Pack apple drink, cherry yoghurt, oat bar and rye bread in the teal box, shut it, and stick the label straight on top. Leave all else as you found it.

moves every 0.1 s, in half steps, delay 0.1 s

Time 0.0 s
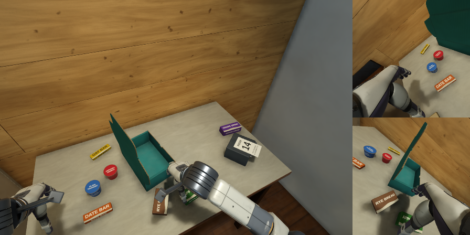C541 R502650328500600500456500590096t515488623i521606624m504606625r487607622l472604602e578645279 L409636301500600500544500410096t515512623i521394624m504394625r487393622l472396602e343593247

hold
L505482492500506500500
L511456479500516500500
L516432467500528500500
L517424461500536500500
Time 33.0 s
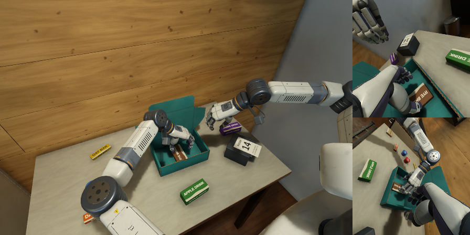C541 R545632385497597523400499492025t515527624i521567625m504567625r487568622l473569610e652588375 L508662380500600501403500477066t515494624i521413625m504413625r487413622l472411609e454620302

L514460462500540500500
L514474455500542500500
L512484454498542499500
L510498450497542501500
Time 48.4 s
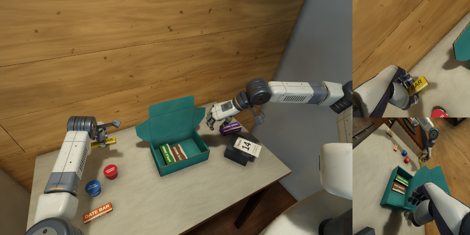C541 R545632385497597523400499492025t515527624i521567625m504567625r487568622l473569610e652588375 L423647377499600500523500403027t516474624i521432625m504433625r487434622l472435609e439610272

L552462473498540499500t498492498
L556468474498540499500
L560478476500540500500
L562488480500540500500
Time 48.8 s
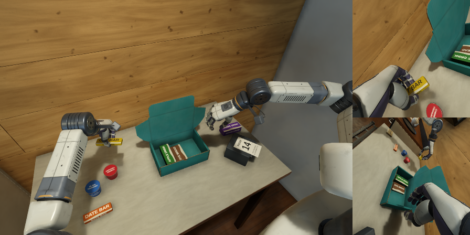C541 R545632385497597523400499492025t515527624i521567625m504567625r487568622l473569610e652588375 L435639370499600500490500400027t515475624i521432625m504433625r487434622l472435609e437609267

L565500486499540497500
L567508490499540497500
L569514496498540499500e503506511
L569516498500540500500e503504514
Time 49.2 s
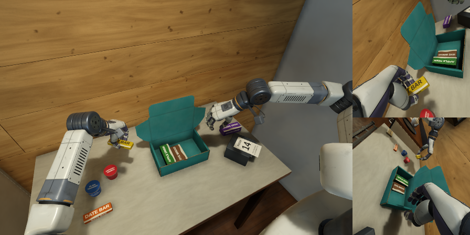C541 R545632385497597523400499492025t515527624i521567625m504567625r487568622l473569610e652588375 L449639367500600501463500407027t515475624i521433625m504433625r487434622l472435609e437610267

L569522503500540500500
L570526505500540500500
L568528512498540499500
L572530516498540499500
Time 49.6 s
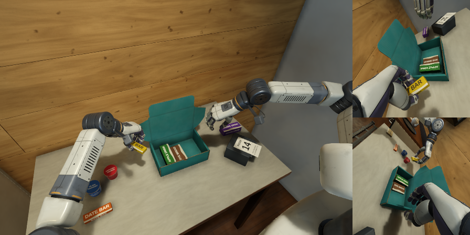C541 R545632385497597523400499492025t515527624i521567625m504567625r487568622l473569610e652588375 L461643368499600500441500419027t515475624i521433625m504433625r487434622l472435609e438612271

L573534522500540500500
L576536526500540500500e521512558
L578538534500540500500
L578538541500538500500
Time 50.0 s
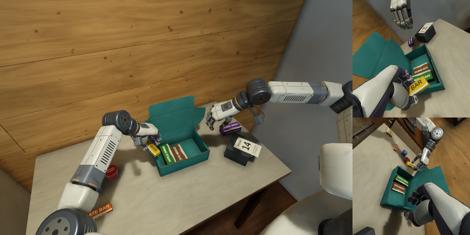C541 R545632385497597523400499492025t515527624i521567625m504567625r487568622l473569610e652588375 L476650372499600500420500440027t515475624i521433625m504433625r487434622l472435609e442615281

L569534540500532500500
L554528534500524500500
L531516519
hold
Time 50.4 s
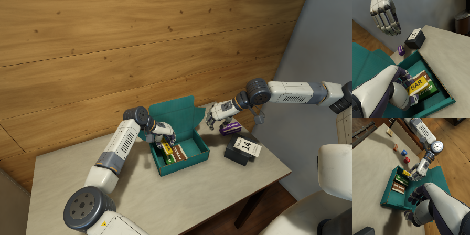C541 R545632385497597523400499492025t515527624i521567625m504567625r487568622l473569610e652588375 L490657380499600500408499460027t515475624i521433625m504433625r487434622l472435609e449619295

hold
hold
hold
L500526500501500498500
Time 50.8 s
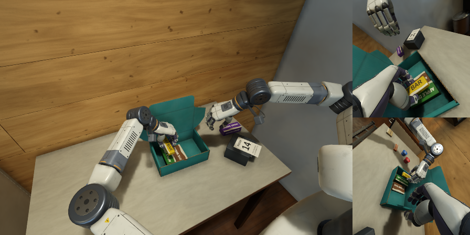C541 R545632385497597523400499492025t515527624i521567625m504567625r487568622l473569610e652588375 L492657381499600500408499461027t515475624i521433625m504433625r487434622l472435609e450619296

L499552502
L497558501e500518496
L499544502e501510498
L500532500e501510498
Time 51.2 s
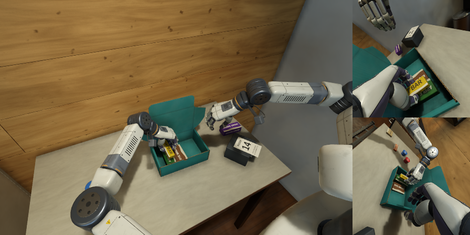C541 R545632385497597523400499492025t515527624i521567625m504567625r487568622l473569610e652588375 L491666381500600500408500461027t515475624i521433625m504433625r487434622l472435609e450623296

L501526498t499495499i500503499e501514498
L500514500t500498500i500501500m500501500r500501500e502508501
Lt500501500i500499500m500499500r500499500l500499500
Lt500503500i500496500m500496500r500496500l500496500
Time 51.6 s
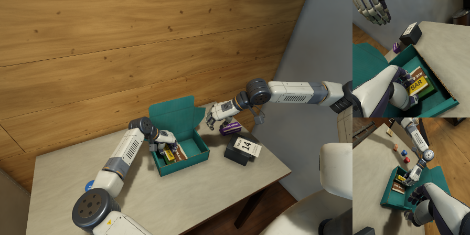C541 R545632385497597523400499492025t515527624i521567625m504567625r487568622l473569610e652588375 L492671381500600500408500461028t515475624i521433625m504433625r487434622l472435609e450625295

Lt500504500i500495500m500495500r500495500l500495500
hold
Lm500497500r500494500l500491500
Lt500501500i500499500m500498500l500493500
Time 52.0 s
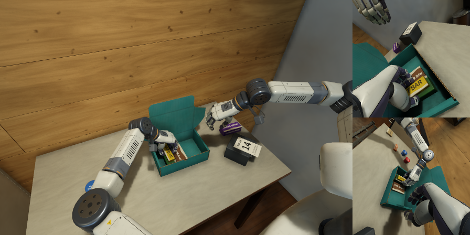C541 R545632385497597523400499492025t515527624i521567625m504567625r487568622l473569610e652588375 L492671381500600500408500461036t515479624i521428625m504428625r487430622l472430609e450625296

Li500499500
hold
hold
L499474497500494500500
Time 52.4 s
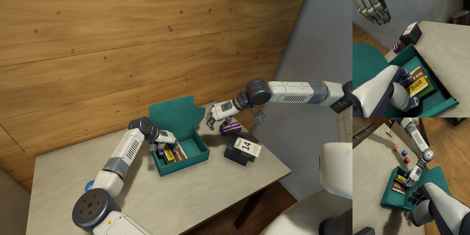C541 R545632385497597523400499492025t515527624i521567625m504567625r487568622l473569610e652588375 L492671381500600500408500461038t515480624i521427625m504426625r487425622l472424609e450625296

L496450491500488500500r500501500
L487436475500480500500
L479440459500476500500
L465448443500470500500
